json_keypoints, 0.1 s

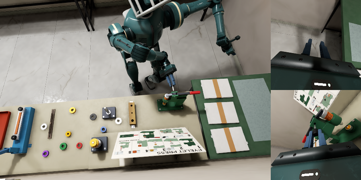R 470 -13 217, 97 -16 -17, -23 -60 -76, 17. L 392 624 83, 29 67 -68, 92 -39 0, 28. Base. Camera 786 -382 1159, -38 13 -92, 42 91 -5
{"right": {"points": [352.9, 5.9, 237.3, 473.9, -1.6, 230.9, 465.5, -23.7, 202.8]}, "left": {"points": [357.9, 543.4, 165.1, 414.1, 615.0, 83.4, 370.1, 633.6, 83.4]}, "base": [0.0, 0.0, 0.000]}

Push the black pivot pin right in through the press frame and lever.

{"right": {"points": [357.3, 4.1, 237.2, 476.4, -8.5, 224.5, 471.8, -20.5, 209.2]}, "left": {"points": [357.9, 543.4, 165.2, 414.2, 615.0, 83.5, 370.2, 633.6, 83.5]}}
